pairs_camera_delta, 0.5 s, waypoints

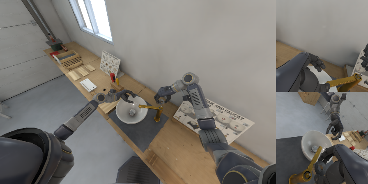R 167 67 649, 0 65 76, -99 -11 9, 33, tips 15 21 124, 24 70 125, 7 70 125, -10 43 56, -22 42 51. L -41 53 695, 80 50 34, -19 74 -64, 38, tips 15 -21 125, 23 -73 126, 6 -73 126, -10 -40 66, -21 -39 59. Base. Camera 1680, 0 -65 -76

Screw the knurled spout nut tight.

R: position x=+0 y=+0 z=+1 grip=-15 thumb thumb_x=+2 thumb_y=+27 thumb_z=-8 index index_x=-1 index_y=-14 index_z=-4 middle middle_x=-1 middle_y=-13 middle_z=-4 ring ring_x=+0 ring_y=+0 ring_z=+0 little little_x=+0 little_y=+0 little_z=+0 | L: position x=+11 y=+19 z=+23 rotation rx=-0.1 ry=+0.4 rz=+0.5 grip=+1 thumb thumb_x=+0 thumb_y=+0 thumb_z=+0 index index_x=+0 index_y=+0 index_z=+0 ring ring_x=+0 ring_y=+0 ring_z=-1 little little_x=+0 little_y=+0 little_z=+0 | base forward=+0 left=+0 turn_left=+0.0
